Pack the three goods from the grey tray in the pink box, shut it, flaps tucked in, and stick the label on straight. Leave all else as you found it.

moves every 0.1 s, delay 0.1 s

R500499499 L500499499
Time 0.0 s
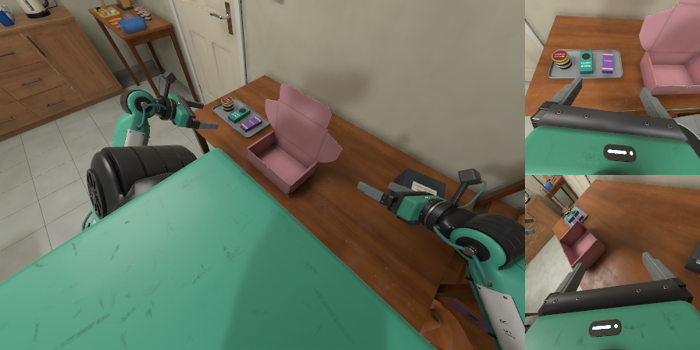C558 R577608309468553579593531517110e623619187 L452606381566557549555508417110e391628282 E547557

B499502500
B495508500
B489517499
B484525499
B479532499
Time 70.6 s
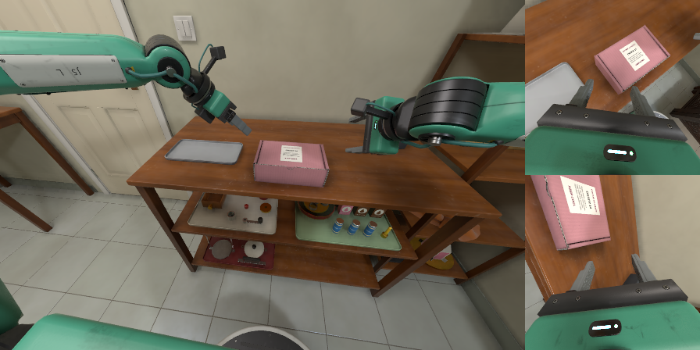C541 R559559357487560579508421561070e642515261 L485557366552576539560500420070e374512300 E508540

hold
hold
hold
hold
hold
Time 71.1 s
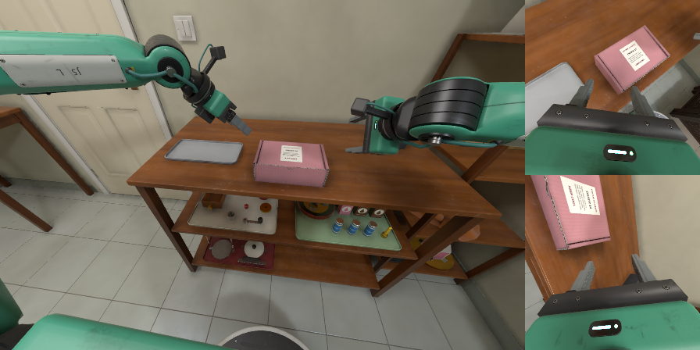C541 R559559357487560579508421561070e642515261 L485557366552576539560500420070e374512300 E508540

done
